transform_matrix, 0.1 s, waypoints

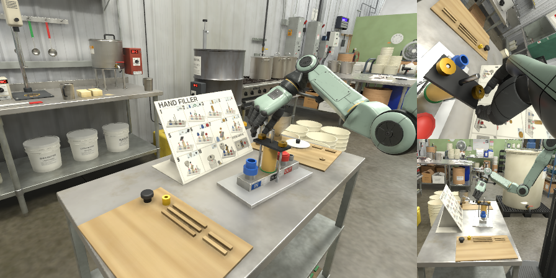R 609 -37 167, 33 -2 -94, 16 99 4, 17, tips 20 32 149, 20 82 151, 8 53 89, -13 48 80. Base. Camera 121 613 437, 71 -60 -36, -64 -77 3
matrix: -0.929 0.160 0.334 0.609 0.163 0.986 -0.020 -0.037 -0.333 0.036 -0.942 0.167; gripper: 0.017; thumb: 0.020 0.032 0.149; index: 0.020 0.082 0.151; middle: 0.008 0.053 0.089; ring: -0.013 0.048 0.080
base: 0.000 0.000 0.000

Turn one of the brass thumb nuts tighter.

matrix: -0.925 0.162 0.343 0.593 0.165 0.986 -0.020 -0.013 -0.342 0.038 -0.939 0.168; gripper: 0.015; index: 0.020 0.081 0.150; ring: -0.013 0.048 0.078
base: 0.000 0.000 -0.001
